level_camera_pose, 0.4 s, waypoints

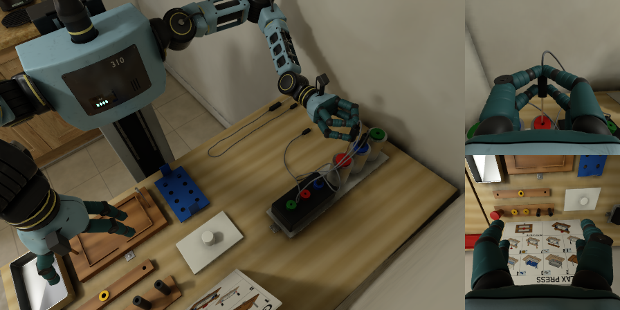R -283 460 165, 0 100 0, 82 0 57, 112, tips 19 -66 131, 19 66 131, -19 66 131, -19 -66 131. L 239 547 459, 52 -7 -85, -85 1 -52, 0, tips 20 4 126, 19 -5 127, -19 -12 130, -19 12 131. Base. Camera 776, -7 81 59, 100 9 0
R429615291500600500582500557112t500500500i500500500m500500500r500500500 L560637365552493415415501448000t500500500i500500500m500500500r500500500 B500500500

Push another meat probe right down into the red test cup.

L560647365552493415415501448000t499480487i500534473m500542466r500457465
